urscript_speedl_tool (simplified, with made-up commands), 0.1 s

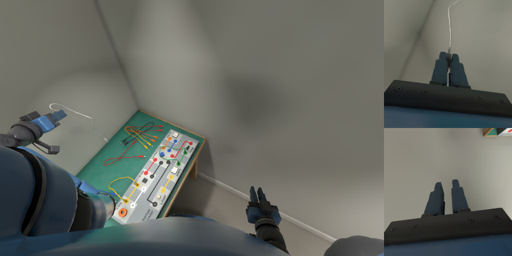R 253 645 144, 14 49 86, -99 0 16, 18. L -515 463 385, -5 46 89, -94 28 -20, 10. Base. Camera 900, 0 82 57, 100 0 0

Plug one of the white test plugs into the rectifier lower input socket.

right: speedl(in_tool([0.000, 0.000, 0.000, 0.00, 0.00, 0.00]), a=5)
right: rq_move(205)
left: speedl(in_tool([-0.105, -0.043, -0.055, 0.01, -0.14, -0.08]), a=5)
left: rq_move(255)
set_base([0.000, 0.000, 0.00])
